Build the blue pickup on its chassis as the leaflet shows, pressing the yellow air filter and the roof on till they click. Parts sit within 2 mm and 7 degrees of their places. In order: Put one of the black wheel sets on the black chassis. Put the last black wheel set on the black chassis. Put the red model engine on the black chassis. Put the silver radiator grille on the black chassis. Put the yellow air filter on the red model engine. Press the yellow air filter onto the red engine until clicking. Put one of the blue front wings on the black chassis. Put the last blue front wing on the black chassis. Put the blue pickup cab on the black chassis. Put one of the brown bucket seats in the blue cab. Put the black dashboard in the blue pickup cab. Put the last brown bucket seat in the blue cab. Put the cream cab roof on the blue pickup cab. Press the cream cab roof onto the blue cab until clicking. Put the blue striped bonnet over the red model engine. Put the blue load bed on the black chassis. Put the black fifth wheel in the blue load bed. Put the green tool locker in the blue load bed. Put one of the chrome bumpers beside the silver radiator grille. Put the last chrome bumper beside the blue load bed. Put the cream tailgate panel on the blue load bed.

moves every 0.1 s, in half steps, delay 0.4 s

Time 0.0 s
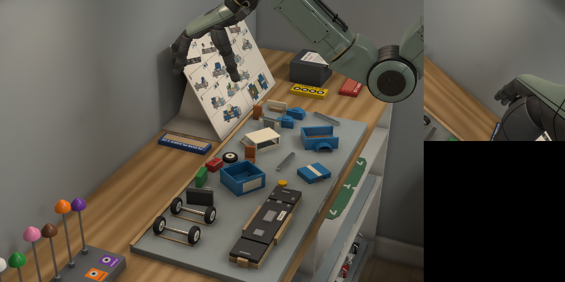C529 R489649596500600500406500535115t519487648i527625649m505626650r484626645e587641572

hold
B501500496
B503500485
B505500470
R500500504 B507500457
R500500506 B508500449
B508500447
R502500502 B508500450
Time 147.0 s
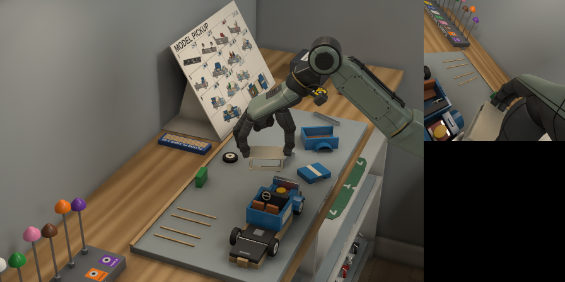C529 R523695584501600502401500510075t520508649i531602650m508602650r487552567e622685570

R496492414498526500500
R499500432500520500500
R500514458500512498500
R499516482
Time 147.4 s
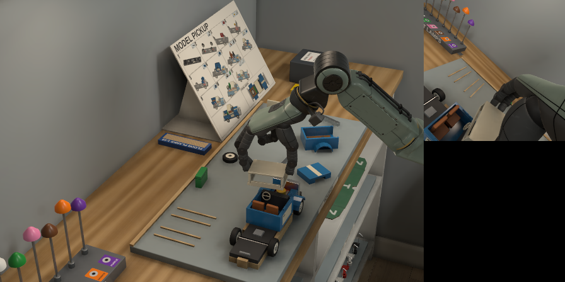C529 R523692563501600501405500532075t520508649i531602650m508602650r487552567e622685565

R500508496498502500500
hold
hold
R500500500
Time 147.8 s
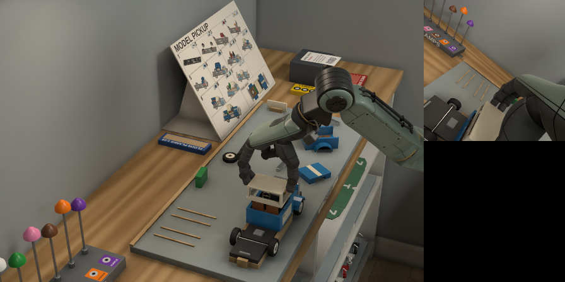C529 R522694550501600502410501544075t520508649i531602650m508602650r487552567e619684560

R500502502
R498506502502498498500
R498506502
hold
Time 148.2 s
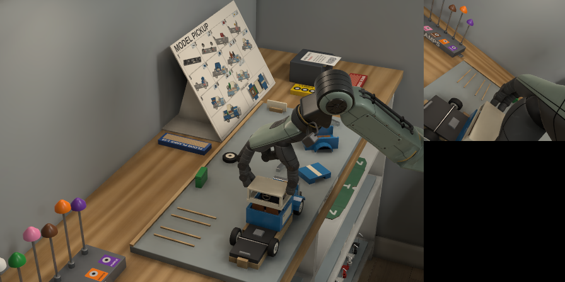C529 R522694550501600501410501544075t520508649i531602650m508602650r487552567e619685560

R500504500
R500506500
R502508500
R502508500t502514500i499493500
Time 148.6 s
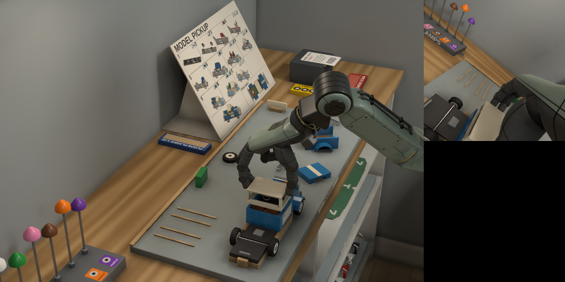C529 R522695550502600502410501544075t520508649i531602650m508602650r487552567e619685560

R500508500
R500506500
R500506500
R500504500
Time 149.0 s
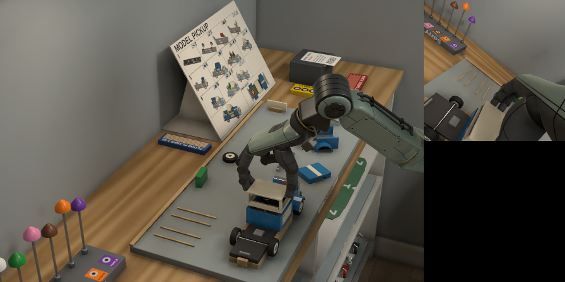C529 R522697550502600502410501544075t520508649i531602650m508602650r487552567e620685560

R500502500
hold
hold
Rt500507500i500496500m500497499
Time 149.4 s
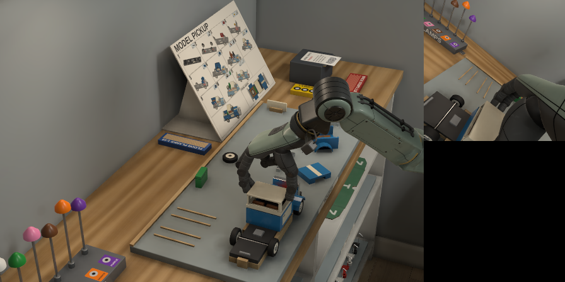C529 R522698550502600502410501544075t521508649i531602650m508602650r487552567e621685560

Rt501500500i500499500m500499500
Rt500499500i500501500m500501500
Ri500501500
R500502500t500499500i500501500m500501500
Ri500502500m500502500
Rt500495500i500506500m500506500r500500501
Rt499495500i500506500m500507500r500498506
Rt499497500r500497508
Rt499500500r500497508
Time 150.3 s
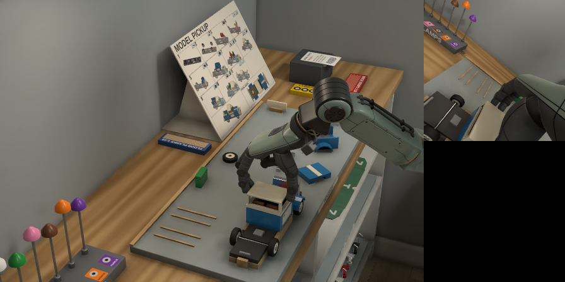C529 R522698550502600502410501544079t521505649i531604650m508603650r487552567e621685560

Rr500499506
Rr500500504
Rr500500503
hold
